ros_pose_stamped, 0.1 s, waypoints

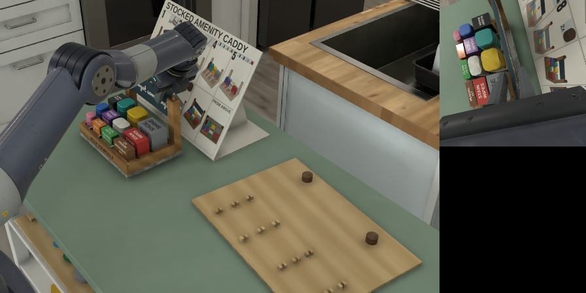R 694 336 154, 1 50 -87, 100 -1 0, 21. Base. Camera -37 -793 963, 51 63 -59, 78 -63 0
pose: {position: {x: 0.6940, y: 0.3361, z: 0.1537}, orientation: {x: -0.686, y: -0.680, z: -0.184, w: 0.182}}
gripper: {position: 0.0209}
base: {forward: 0.0000, left: 0.0000, turn_left: 0.000}

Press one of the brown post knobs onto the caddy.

pose: {position: {x: 0.6941, y: 0.3365, z: 0.1545}, orientation: {x: -0.685, y: -0.678, z: -0.189, w: 0.187}}
gripper: {position: 0.0391}
base: {forward: 0.0001, left: -0.0004, turn_left: 0.000}
